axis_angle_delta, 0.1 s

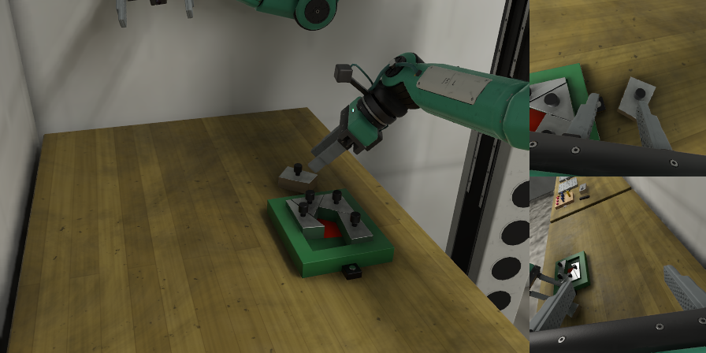R 608 -17 303, -9 87 -48, 99 4 -12, 110. L 324 136 83, 66 -16 -73, -23 -97 0, 46. Camera 482 982 522, -7 -87 -49, -100 7 1

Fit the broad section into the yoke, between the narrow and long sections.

right position: 0.0 0.0 0.0; rotation: 0.85 -0.52 0.06 0.1
left position: 0.9 -3.0 -0.3; rotation: 0.01 0.16 -0.99 5.0
